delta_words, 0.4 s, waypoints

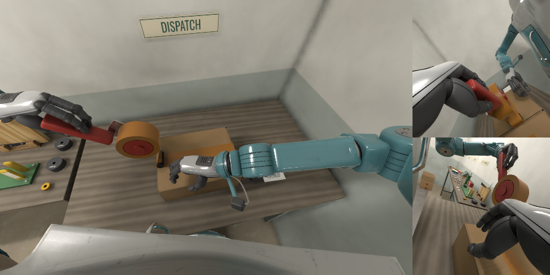R -65 448 159, -41 90 -14, -86 -33 38, 38, tips 15 20 124, 21 73 125, 4 73 125. L -288 287 228, 60 80 -1, -79 59 -16, 16, tips 15 -30 124, 23 -61 126, 6 -62 125. Base. Head 5 54. Camera 604, 0 81 58, 100 0 0

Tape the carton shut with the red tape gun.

R right 0 tipaway 0 open 1t500500500i500500500m500500500 L left 3 up 12 tipaway 2 tipright 8 close 15t503473490i497519492m499514493 B500500500
